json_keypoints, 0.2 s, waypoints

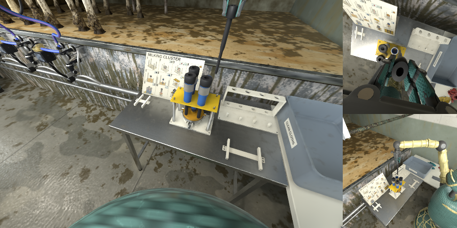R 722 -145 555, 0 -1 -100, -26 -97 0, 32. Camera 130 8 623, 70 7 -71, 10 -100 0
{"arm": {"points": [721.7, -144.8, 674.9, 728.8, -120.2, 554.8, 715.1, -170.8, 555.1]}}

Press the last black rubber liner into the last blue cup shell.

{"arm": {"points": [716.9, -118.4, 671.1, 722.7, -97.6, 551.1, 711.4, -139.5, 551.1]}}
